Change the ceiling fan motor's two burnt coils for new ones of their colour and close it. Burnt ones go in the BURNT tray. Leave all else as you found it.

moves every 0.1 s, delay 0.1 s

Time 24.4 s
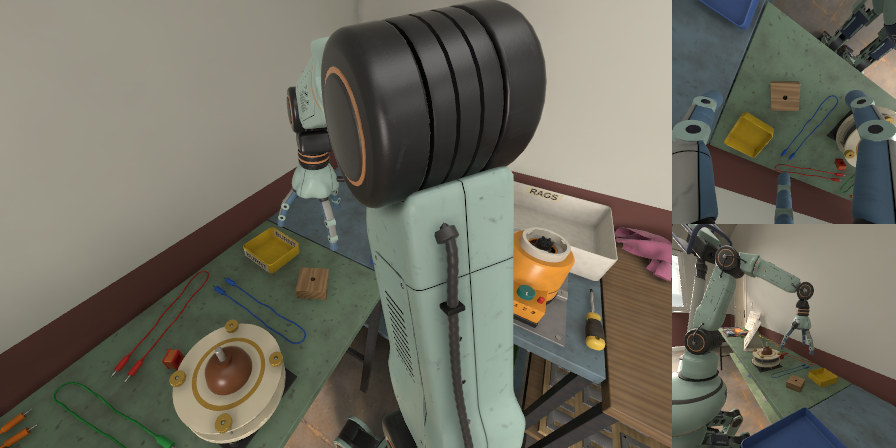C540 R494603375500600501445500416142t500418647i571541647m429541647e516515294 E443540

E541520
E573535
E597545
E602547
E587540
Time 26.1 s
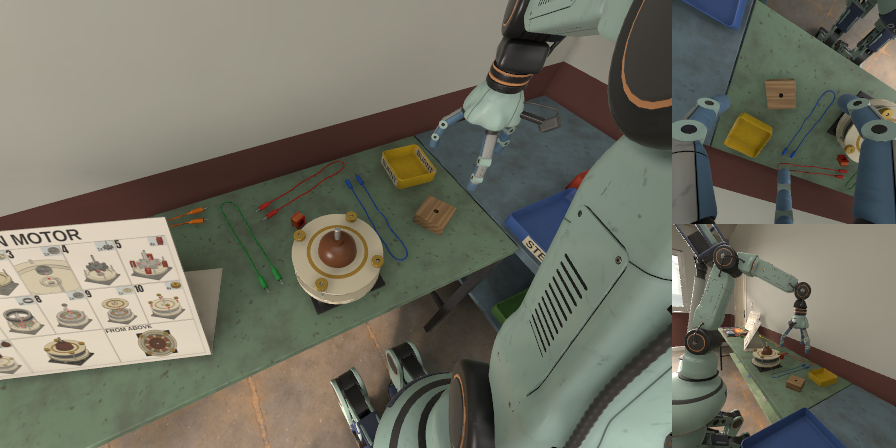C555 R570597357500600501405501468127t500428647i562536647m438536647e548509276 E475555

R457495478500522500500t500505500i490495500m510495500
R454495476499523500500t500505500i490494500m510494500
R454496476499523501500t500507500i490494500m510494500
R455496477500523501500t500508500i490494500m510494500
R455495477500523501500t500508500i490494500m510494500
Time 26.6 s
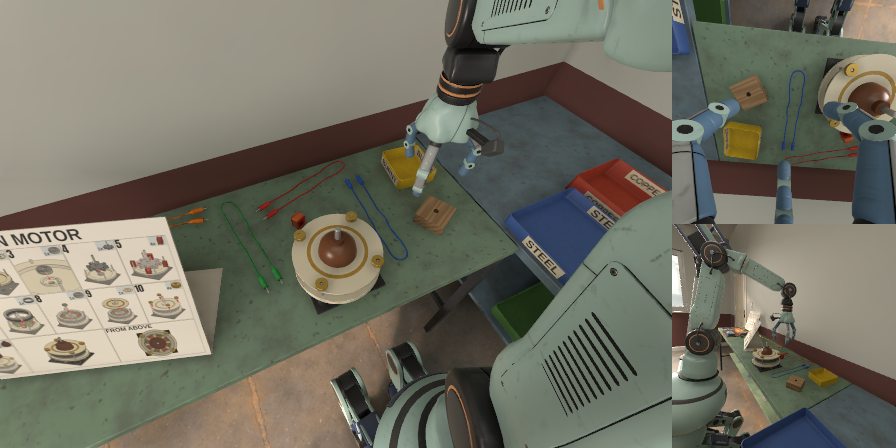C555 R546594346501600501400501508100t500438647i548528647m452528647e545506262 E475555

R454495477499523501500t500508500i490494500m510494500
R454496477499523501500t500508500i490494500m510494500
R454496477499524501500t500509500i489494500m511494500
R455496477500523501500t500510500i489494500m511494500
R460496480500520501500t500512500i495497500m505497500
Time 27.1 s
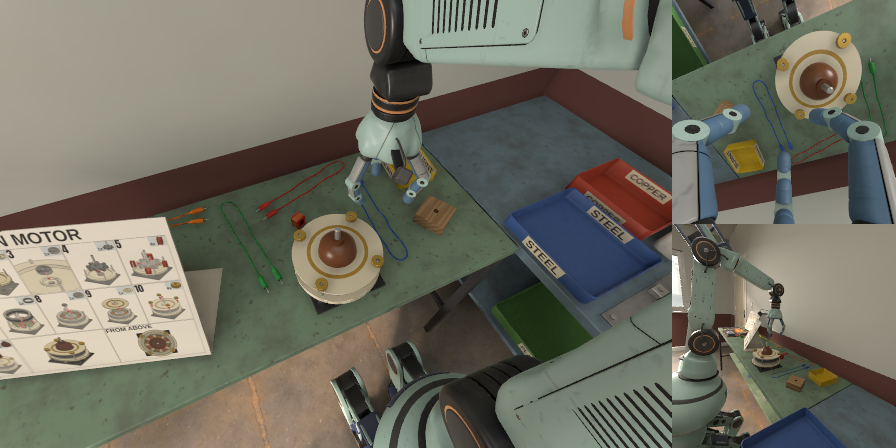C555 R521592333501600500413500550069t500450647i534519647m466519647e549504255 E475555

R467496484499516501500t500512500i495497500m505497500
R477497489499511501500t500512500
R485499493500507501500t500504499i493496498m507496498
R493500496500504501500t500518494i475486488m525486488
R498500499t500505499i494496498m506496498
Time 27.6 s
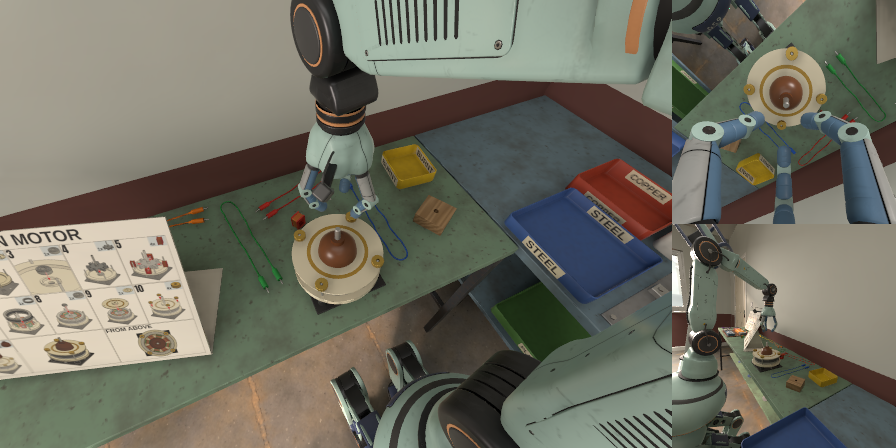C555 R505590326500600501430500571045t500467647i525515647m475515647e551504255 E475555

Rt500519493i481489490m519489490
Rt500495503i514508506m486508506
hold
hold
Ri507504502m493504502
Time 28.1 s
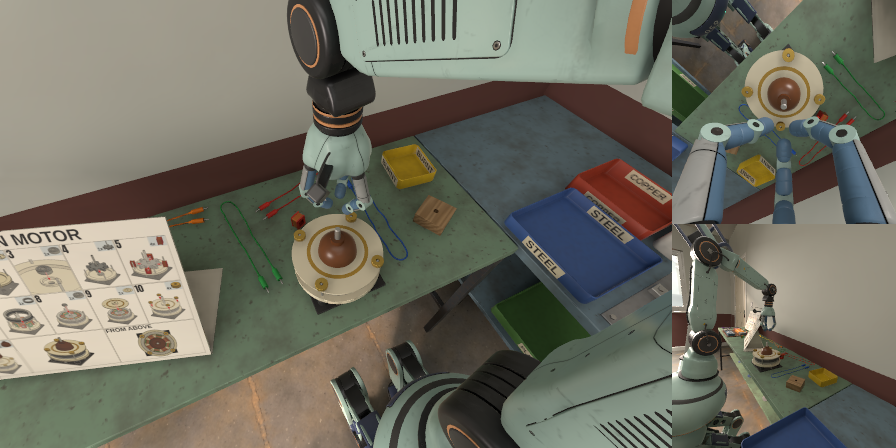C555 R505590325500600500431499572028t500475645i518510645m482510645e551504255 E475555

hold
hold
R500504500
R500510500
R500519501
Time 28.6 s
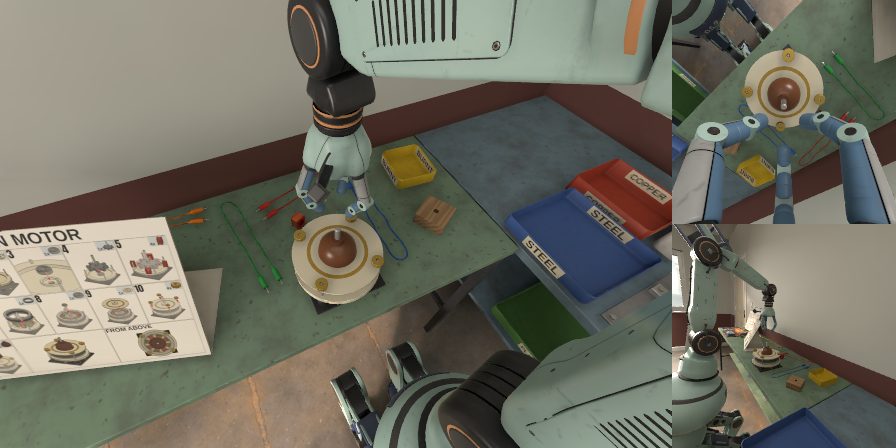C555 R505591325500600500431500572041t500471647i525514647m475514647e551504255 E475555

R500527501
R500534501
R500537501
R501535500
R501532500500500500500
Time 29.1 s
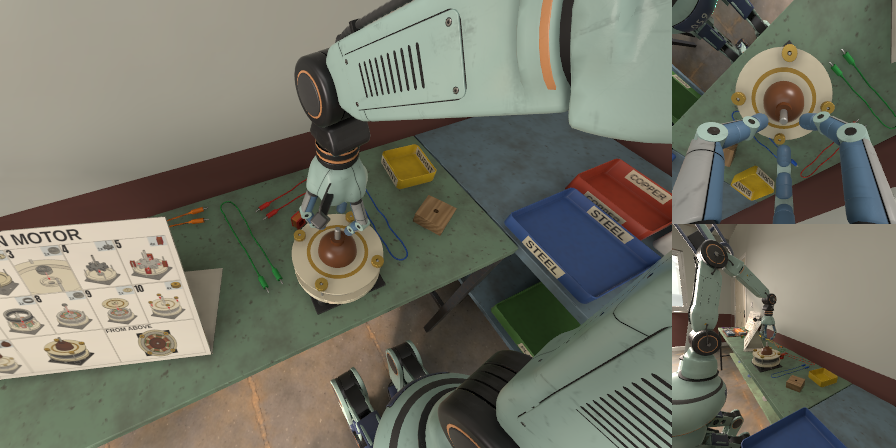C555 R505606326500600500431500572041t500471647i525514647m475514647e547505261 E475555

R500524500
R500518500
R500511500
R500506500
hold
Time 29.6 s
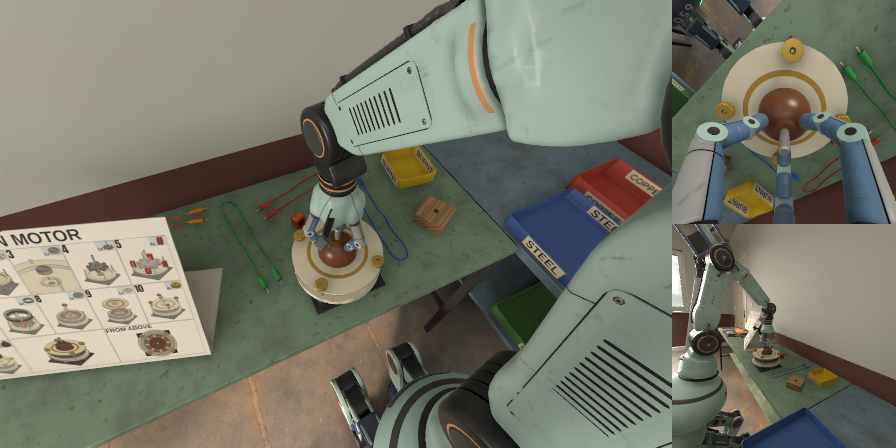C555 R505619326500600500431500572041t500471647i525514647m475514647e544506266 E475555

hold
hold
R500500500t500505500i496498500m504498500
hold
Rt500505500i496498500m504498500
Rt500505500i496497500m504497500
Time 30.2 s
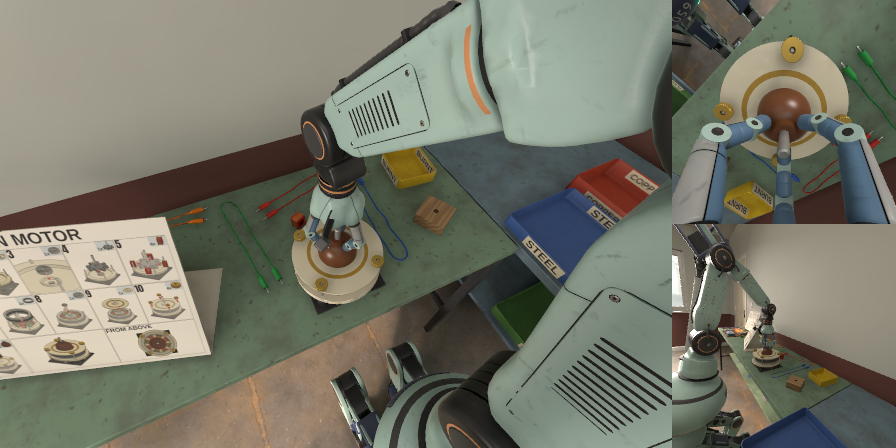C555 R505620326500600500431500572034t500475647i522513647m478513647e544506267 E475555

Rt500505500i496497500m504497500
Rt500505500i496497500m504497500
Rt500505500i495498500m505498500
Rt500501500i495498500m501500500
Rt500505497i493496496m508496496
Rt500511494i486491491m515491491
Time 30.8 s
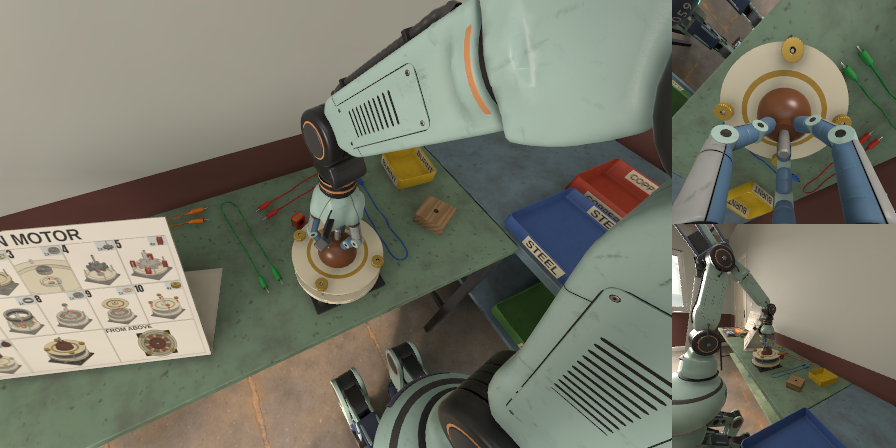C555 R505619326500600500431500572024t500481647i517510647m482510647e544506267 E475555

Rt500514493i483490489m518489489
Rt500511495i487492493m514492493
hold
Rm513492494
hold
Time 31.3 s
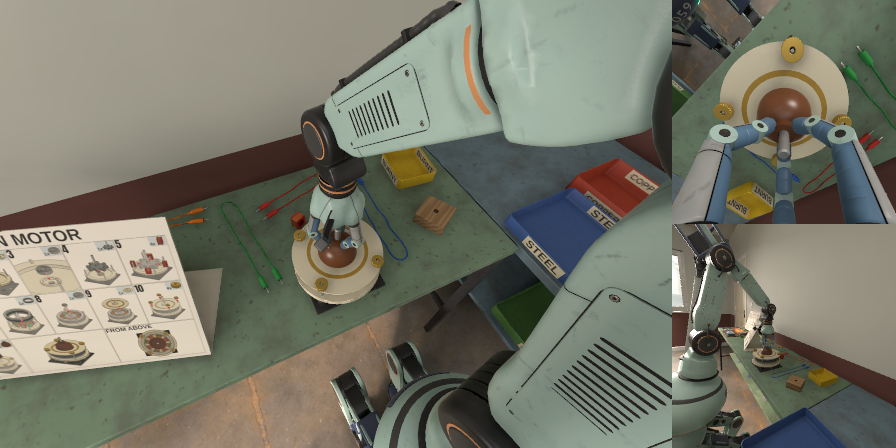C555 R505620326500600500431500572021t500481646i516509646m484509646e544506267 E475555

hold
R500496500
R500491500
R500484500
R500477500
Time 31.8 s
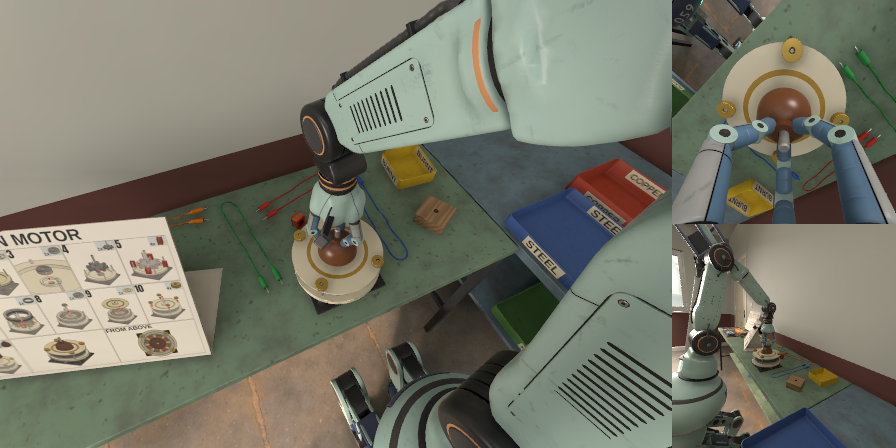C555 R505617326500600500431500572021t500481646i516509646m483509646e544506266 E475555

R500469500
R501464501
R504462502500504500500t500512495i487491493m514491492
R510461504500509500500t500513494i485490492m516489491
R519462508500516499500t500515493i484489490m518488489
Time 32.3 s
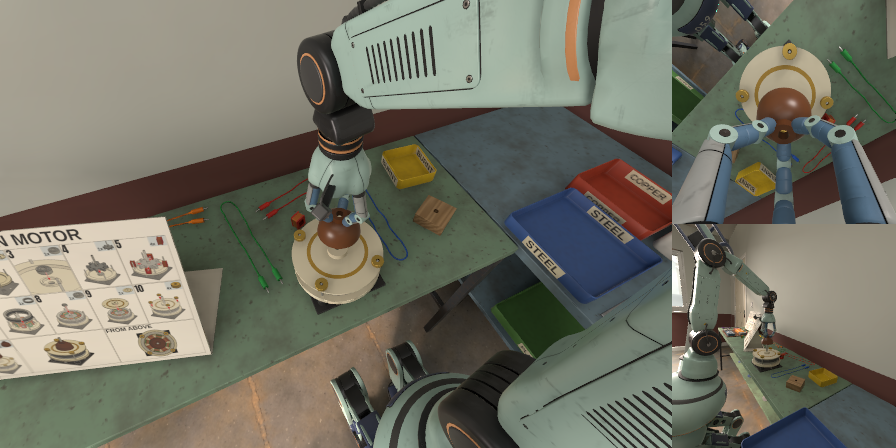C555 R506598327500600500434499575021t500481646i516509646m483509646e549505258 E475555

R527467512500523499500i483489490
R536473514499529500500t500516492
R543479515500533500500
R547486513500534499500
R549493511500534499500
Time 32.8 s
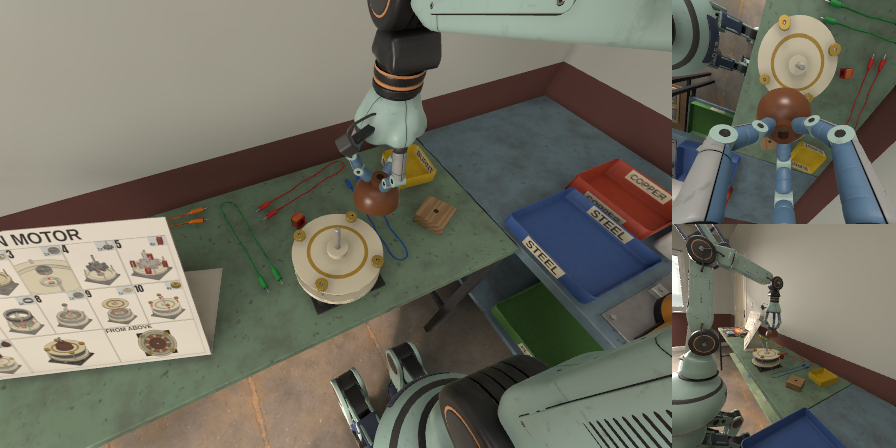C555 R525583333499600500478500598021t500481646i516509646m484509646e549504251 E475555

R551498509500535499500
R551503507500535499500
R545512504500534499500
R538522501500534498500
R530533499500534498500
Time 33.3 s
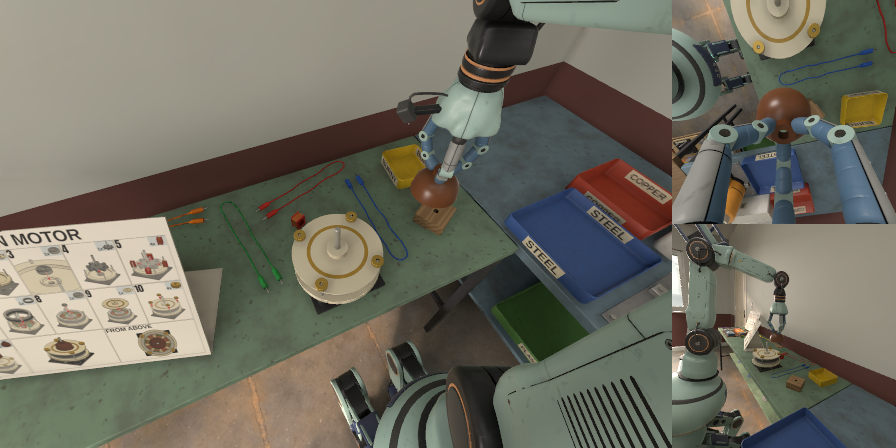C555 R551585336499600500543501590021t500481646i516509646m484509646e544505251 E475555

R524543498500534499500
R520549498500535499500
R516550498500534499500
R516551497500534499500
R516552497500534499500
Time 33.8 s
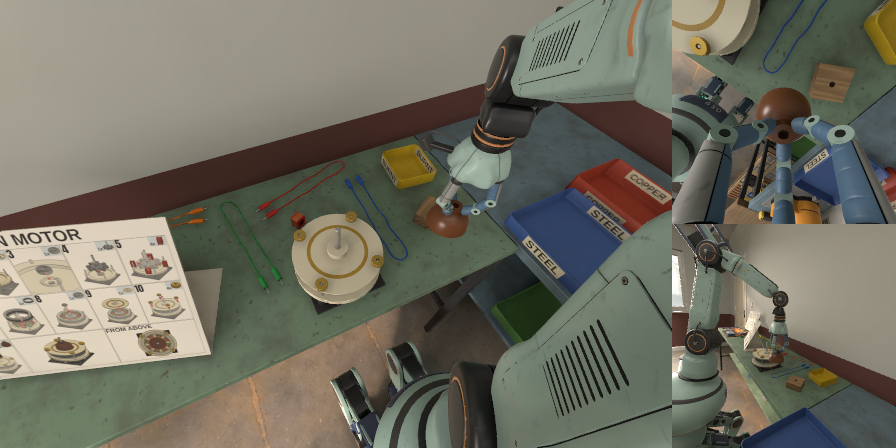C555 R563610335500600499589501545021t500481646i516509646m484509646e544505260 E475555

R515549497501531499500
R513546498501527499500i483488490m517487489
R510541498500521499500
R506533499500514500500
R503524499501508500500
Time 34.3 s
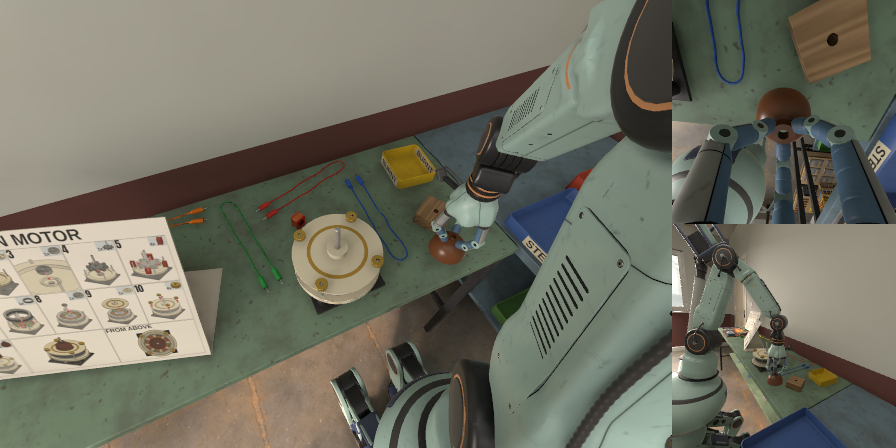C555 R570635334500600499600500497021t500481646i516509646m484509646e548509277 E475555

R501516499
R500509500
R500505500
hold
hold
